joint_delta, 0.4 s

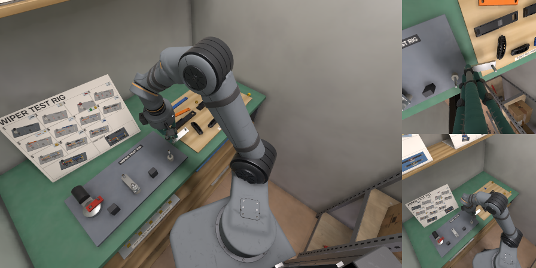R joints 32 -71 26 105 -29 59 -20, 494 100 105, 9 -15 -98, 78 -60 16, 19. Torso joints 745. Camera 10 143 732, 57 -21 -79, -35 -94 0

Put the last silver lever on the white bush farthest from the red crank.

R460496447529495539072481
